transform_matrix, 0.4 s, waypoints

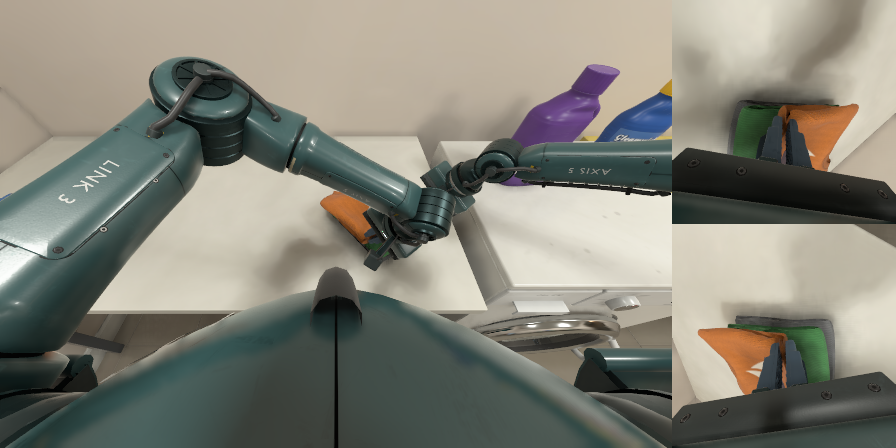R 496 -209 880, 30 36 -88, -69 -56 -47, 7. L 402 -83 878, 42 24 -87, 67 56 48, 7. Base. Head 0 52. Camera 105 0 1304, 62 0 -79, 0 -100 0
right matrix: 0.661 -0.686 0.305 0.496 -0.747 -0.559 0.361 -0.209 -0.077 -0.466 -0.882 0.880; gripper: 0.007
left matrix: -0.604 0.674 0.424 0.402 0.793 0.561 0.238 -0.083 -0.078 0.480 -0.874 0.878; gripper: 0.007
base: 0.000 0.000 0.000
head: 0.001 0.907

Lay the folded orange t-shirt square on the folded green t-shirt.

right matrix: 0.664 -0.666 0.340 0.482 -0.744 -0.543 0.390 -0.220 -0.075 -0.512 -0.856 0.871
left matrix: -0.603 0.657 0.453 0.389 0.795 0.546 0.265 -0.093 -0.073 0.520 -0.851 0.868; gripper: 0.006
head: 0.000 0.906
